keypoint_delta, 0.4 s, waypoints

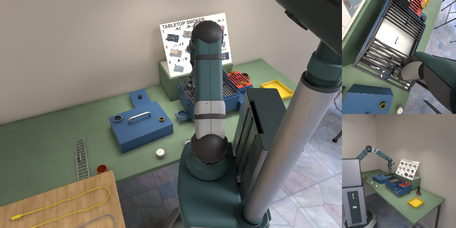R 73 734 984, -60 79 -12, 80 60 -3, 0, tips 40 61 114, 22 49 123, 5 41 112. Base. Camera 960, -2 69 72, 100 3 0

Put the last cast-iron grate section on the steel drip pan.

R603511559499491471497492474t478499503i500496498m500500500 B500500500
